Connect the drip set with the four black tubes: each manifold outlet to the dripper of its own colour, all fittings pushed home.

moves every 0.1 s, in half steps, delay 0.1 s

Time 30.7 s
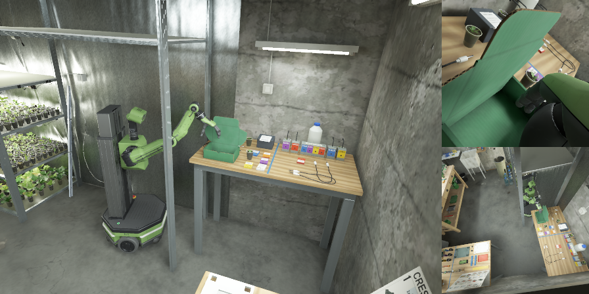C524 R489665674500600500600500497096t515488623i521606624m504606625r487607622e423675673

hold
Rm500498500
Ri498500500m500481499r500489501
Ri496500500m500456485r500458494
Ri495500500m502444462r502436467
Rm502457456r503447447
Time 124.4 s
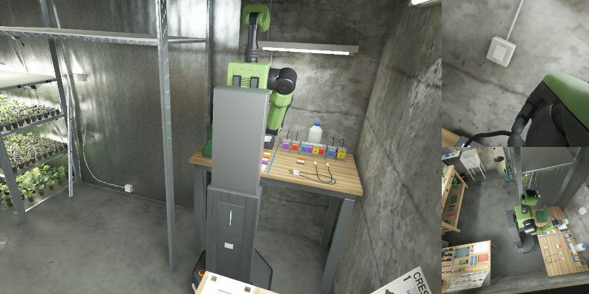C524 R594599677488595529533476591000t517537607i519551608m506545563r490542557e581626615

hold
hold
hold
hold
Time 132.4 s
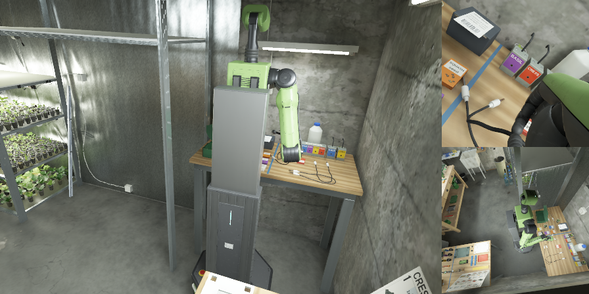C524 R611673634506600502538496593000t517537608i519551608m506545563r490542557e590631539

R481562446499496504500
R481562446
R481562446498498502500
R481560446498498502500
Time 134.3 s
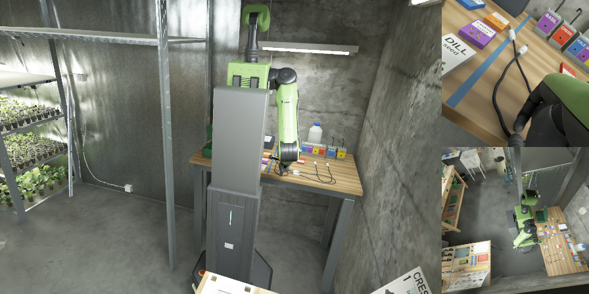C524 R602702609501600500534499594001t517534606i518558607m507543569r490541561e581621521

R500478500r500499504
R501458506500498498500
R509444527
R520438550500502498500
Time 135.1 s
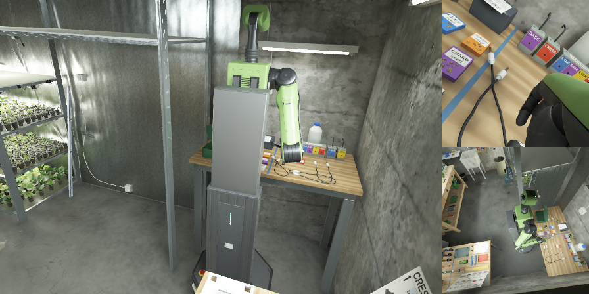C524 R608685622503600500536499593011t518528607i517566608m507543574r490540566e587625527

R520468544
hold
hold
hold
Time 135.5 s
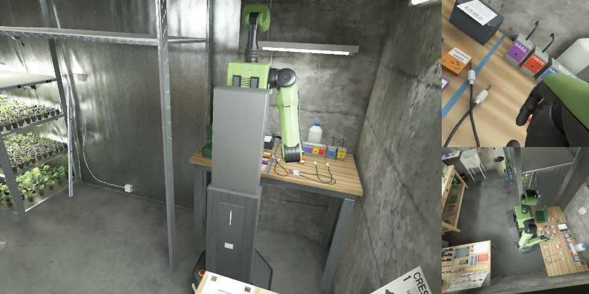C524 R612678632504600500539499592011t518528607i517566608m507543574r490540566e590630536

hold
hold
Rt500500501i500501502m500500501
Rt501493509i499509511m499501512
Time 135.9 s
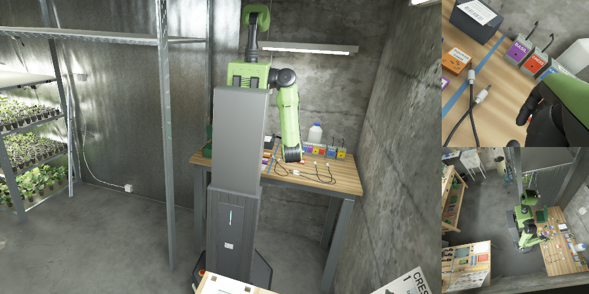C524 R612678632504600500539498592011t518528607i517566608m507543574r490540566e590630536

Rt501479517i500524517m498512533
Rt500468516i503534513m499542547
Rt498468508i506529505m500555539
Ri506516499m502550518
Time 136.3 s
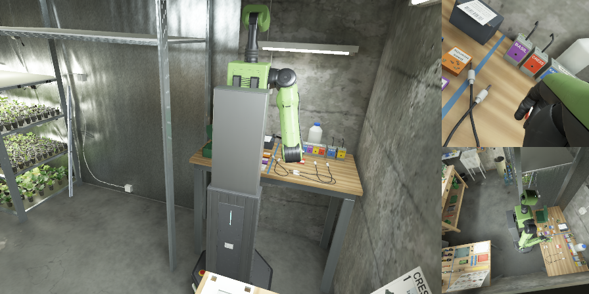C524 R612678632504600500539498592047t518510623i517589625m505554607r490540566e590630536

Rt497489498i504506499m502529503
Rm501512499
hold
hold
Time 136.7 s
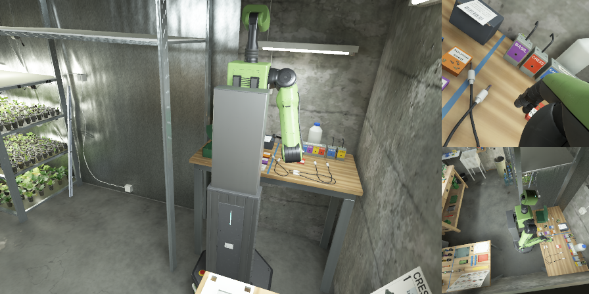C524 R612678632504600500539498592096t515488623i523605625m507605626r490540566e590630536

R517500492497512504500t500509501i500491501m500492500
R532500484493522507500t500512501i500488501m500488500
R542498479491528507500t500515501i500487501m500488500
R542496479493528505500t500513500i500489500m500488500
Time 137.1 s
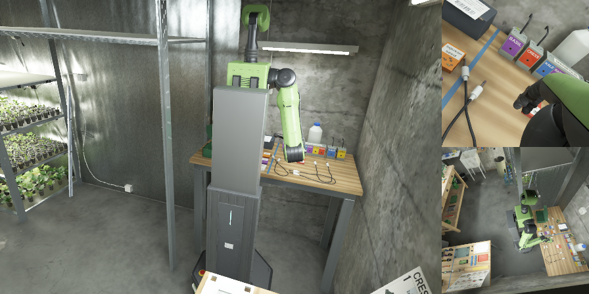C524 R615678630502600497546501589089t515495624i523597626m506599625r490540566e594629536

R544494478493528505500t500513500i500489500m500488500
R540492481494528503500t500513500i500490500m500488500
R527494489496518501500t500513500i500489500m500488500
Rt500511500i500489500m500488500
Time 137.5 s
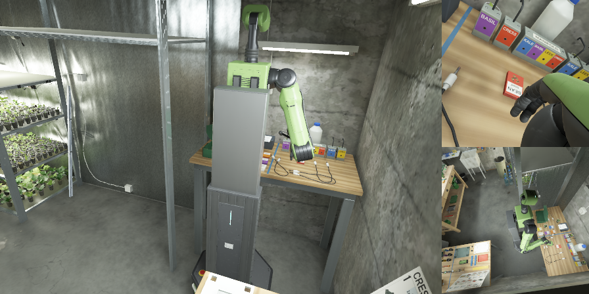C524 R623677625497600493563508577059t515511624i523584626m506584625r490540566e603627535

Rt500509500i500488500m500488500
Rt500499500i500499500m500499500
R500500500500500500500t501505499i500496499m500497499r500500499
Rt500503500i500496500m500497500r500501500
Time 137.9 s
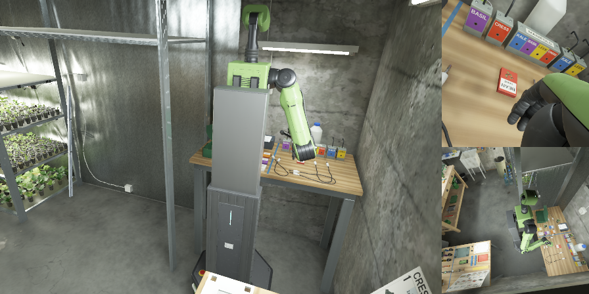C524 R625676625497600492565508576035t515522624i523572626m506572626r490540566e605626536

Rm500495500r500500501
Rt500502500r500500501
Rt500506499i500497499m500497499r500500499 B501500501
Rt500501500i500499500m500499500r500500499 B506500510
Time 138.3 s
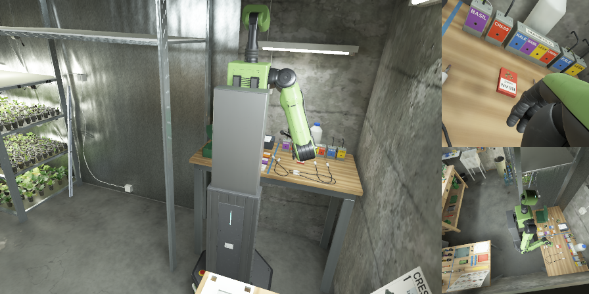C524 R625677625497600492565508575029t515524624i523568626m506569625r490540567e605626536

Ri500501500 B515500527
R499500504i500501500r500500501 B525501546
R499502510 B532502560
B536502566
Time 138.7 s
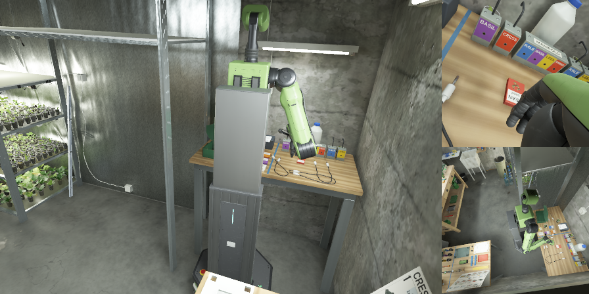C524 R622676635497600492560508580027t515526624i523568625m506568625r490540566e608626545

B536502563
B531502554
B522501540
B511500520
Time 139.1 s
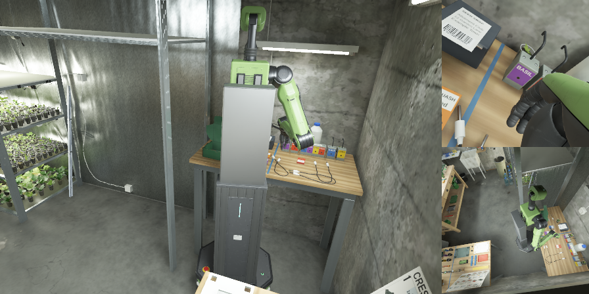C524 R611677665499600491544508589027t515526624i523568625m506568625r490540566e613626573

R501498492
hold
hold
hold
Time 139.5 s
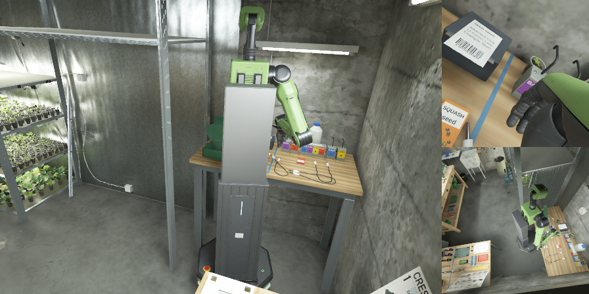C524 R608677670499600491541508591027t515526624i523568625m506568625r490540566e614626579

hold
hold
hold
hold
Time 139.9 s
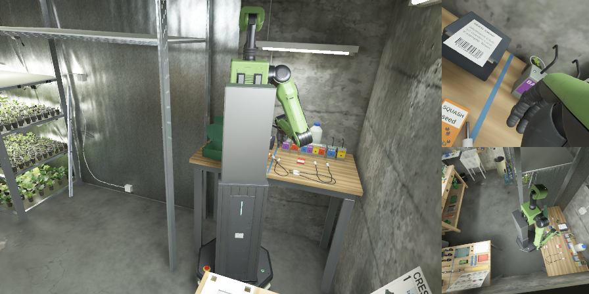C524 R608677670499600491541508591027t515526624i523568625m506568625r490540566e614626579

R517510492496514502500
R535522488492528503500
R544526484492536503500
R548524484494538503500
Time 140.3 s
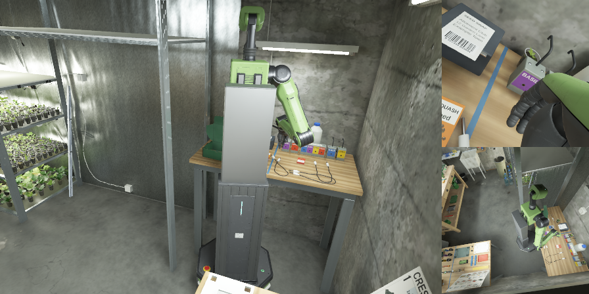C524 R611679668497599489550511586027t515526624i523568625m506568625r490540566e616625579

R550520482494538501500
R548518482496536501500
R548516482496536499500
R552516481496536497500
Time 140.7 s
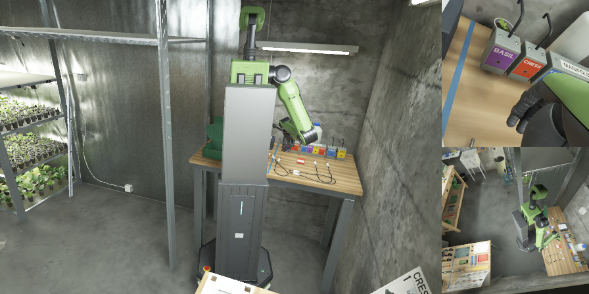C524 R621683665492599487570515570027t515526624i523568625m506568625r490540566e621623580

R554512483498538496500
R554510483499538496500
R554508483499536494500
R554506483501536492500
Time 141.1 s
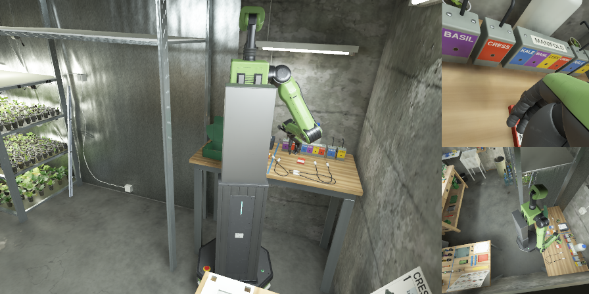C524 R631686661491599487587514548027t515526624i523568625m506568625r490540566e626621582

R554502483501536492500
R556502483503536490500
R556500483503534490500
R556498481505534489500
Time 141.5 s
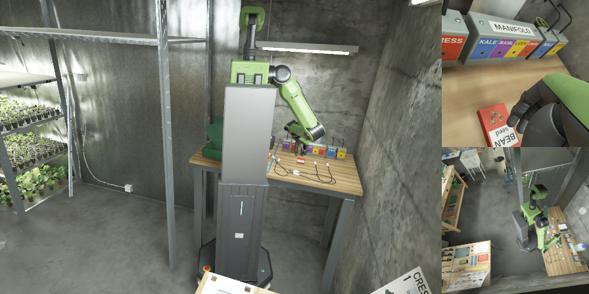C524 R643687657494599491597508524027t515526624i523568625m506568625r490540566e630618584

R556494481504534487500
R558494481504534487500
R556492481506534485500
R556490481508534485500
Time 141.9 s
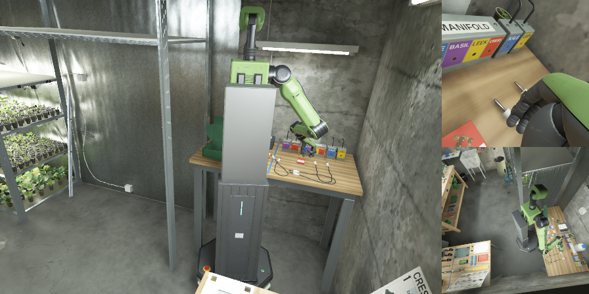C524 R654687654500600495600500500027t515526624i523568625m506568625r490540566e634616585

R556486481508532483500
R552486483506530485500
R533490490505520489500
R514496496
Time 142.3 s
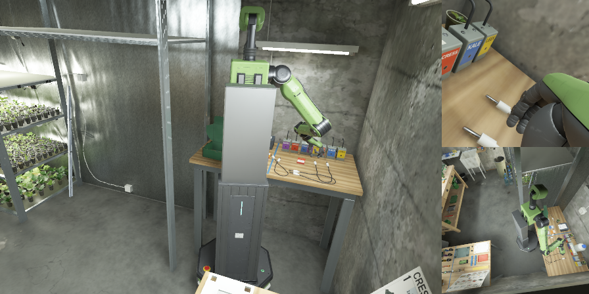C524 R666685650511599499597490476027t515526624i523568625m506568625r490540566e638613587

hold
R500498498
R500502500
R501526506502500504500
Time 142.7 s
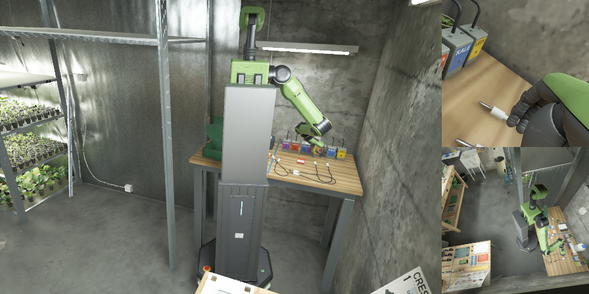C524 R668684650513599500595488473027t515526624i523568625m506568625r490540566e638612587

R503550512505502509500
R503558510505504509500
R501552506505506507500
R500540502505506505500
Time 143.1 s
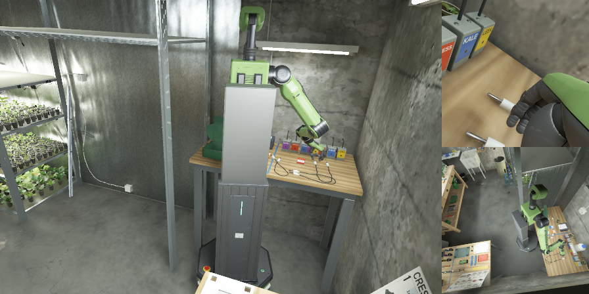C524 R668692651508600502596493471027t515526624i523568625m506568625r490540566e635616589

R500530500504504503500
R500516500502502502500
hold
hold
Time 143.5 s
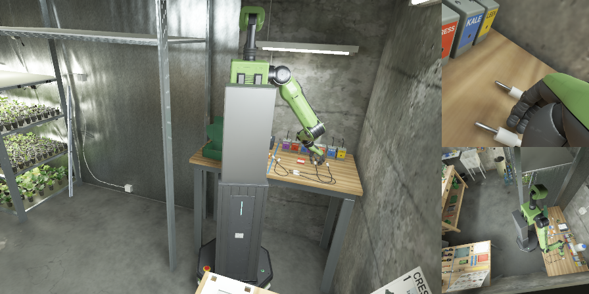C524 R668699651504600504595497468027t515526624i523568625m506568625r490540566e632619591

R500500500
Rt500504500i500497500m500496500
Ri500496500m500495500
R500500502t500504500m500495500
R502502502500500500500t500504500i500496500m500495500
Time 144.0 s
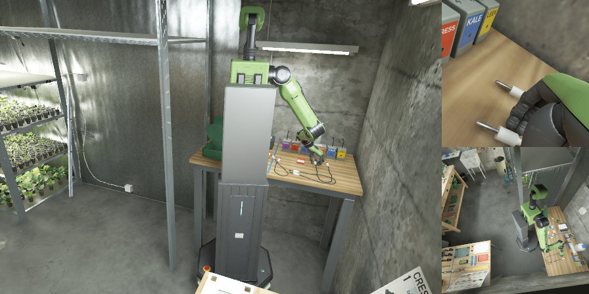C524 R668699652504600504595497468021t515529624i523565625m506564625r490540566e632619591

Rt500504500i500496500m500495500
Ri500496500m500495500
R502504500t501505500i500496500m500495500
Rt500503500i500496500m500499500
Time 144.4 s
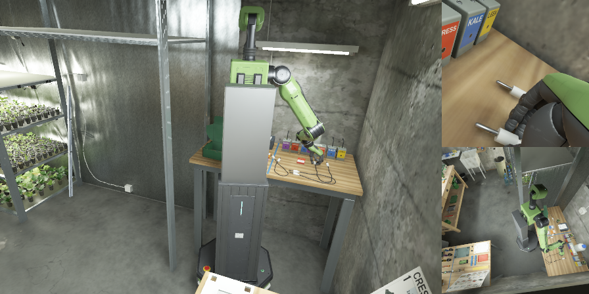C524 R668699652504600505595497468014t514530625i523560625m506559626r490540566e632619591

Rt501501500i500495500
Rt501502499i500499500m500499499
Rt502512496i499496498m499493497r500500498
R504504499500500500500t503523492i498491496m499489495r500500497
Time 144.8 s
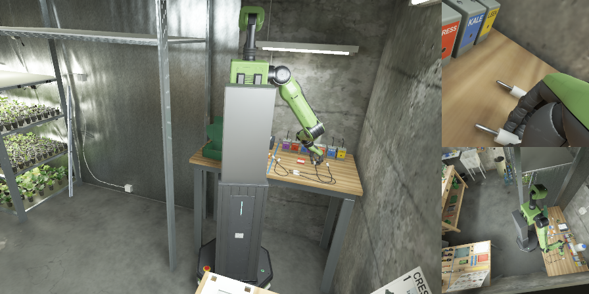C524 R668699652504600505595497468013t514531624i524558626m507559625r490540566e632619591

R504498498t504530488i498487494m499486493
R504474498498496496500m499487494r500500497
R504448501493494493500t503525491i498489496m499489495r500500497
R504430514493498489500t502519494i498491497m500491496
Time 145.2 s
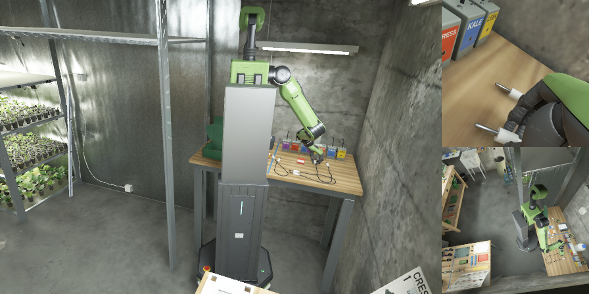C524 R668696652506600504595496470009t514534624i524557625m506557625r490541563e633618590

R506430528493504489500t503521493m500490496r500500497
R511464551498516496500t503524491i498488496m500488495
R517504566502526504500t503521492i498490496m499490495r500501497
R516528564507524507500t502520493m500490495r500501497
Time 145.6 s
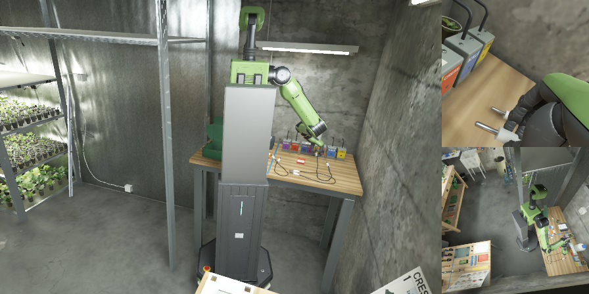C524 R670686659510599500593491464009t515534624i524558625m506557626r490541559e635617595

R514530549509516507500t503523491i498489495m500489494
R507518525506508503500t503525490i497488495m500488494r500501498
Rt503528488i497487495m499486493
R500498498t503525490i497488496m498488494r500501499
